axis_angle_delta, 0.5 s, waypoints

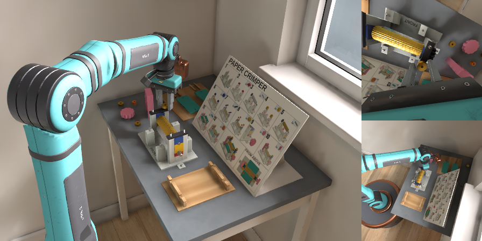R 584 243 139, 0 0 -100, -31 95 0, 31. Camera -136 -617 903, 54 59 -60, 73 -68 0

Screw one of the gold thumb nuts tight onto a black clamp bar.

position: 0.0 0.1 0.0; rotation: 0.00 0.00 1.00 67.3
